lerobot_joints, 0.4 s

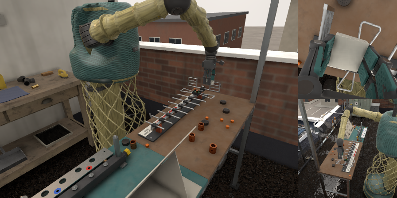R joints 108 2 57 97 -74 -57 94, 651 190 166, 1 0 -100, -16 -99 0, 53. Torso joints 809. Base. Camera 888 -1019 616, -46 77 -44, 87 49 -5
{"j1.pos": 108.1, "j2.pos": 2.3, "j3.pos": 56.7, "j4.pos": 96.9, "j5.pos": -73.7, "j6.pos": -56.8, "j7.pos": 93.8, "grip.pos": 48, "t1.pos": 809.0, "forward.pos": 0.0, "left.pos": 0.0, "turn_left.pos": 0.0}

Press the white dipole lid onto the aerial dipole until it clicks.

{"j1.pos": 107.8, "j2.pos": 3.9, "j3.pos": 53.0, "j4.pos": 104.5, "j5.pos": -78.8, "j6.pos": -51.9, "j7.pos": 101.0, "grip.pos": 39, "t1.pos": 809.7, "forward.pos": 0.0, "left.pos": 0.0, "turn_left.pos": 0.0}
